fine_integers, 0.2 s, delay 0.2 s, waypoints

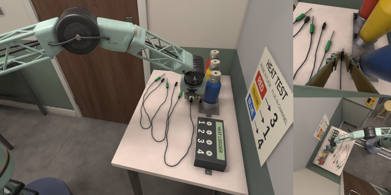R 955 675 35, 1 47 -88, 100 -4 0, 26. Camera 945 -158 731, -24 73 -64, 96 26 -7
95487,67455,3500,-19886,-19151,-4871,2582

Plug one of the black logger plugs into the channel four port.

95628,67706,2500,-19907,-19119,-5017,2581
